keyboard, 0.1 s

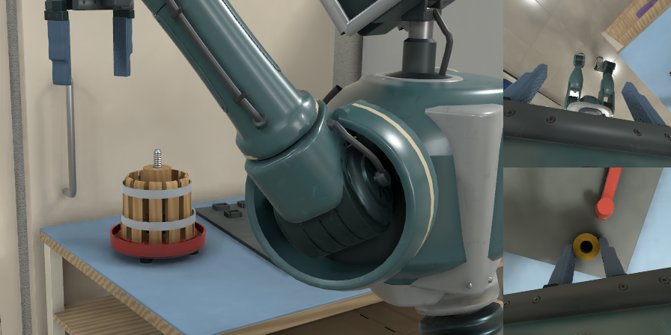R 406 484 1553, -29 93 23, 59 -2 81, 35. L -191 93 939, 0 100 0, 42 0 91, 110. Base. Camera 508, 0 22 98, 100 -2 0

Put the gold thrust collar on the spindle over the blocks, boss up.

R> r2 x35
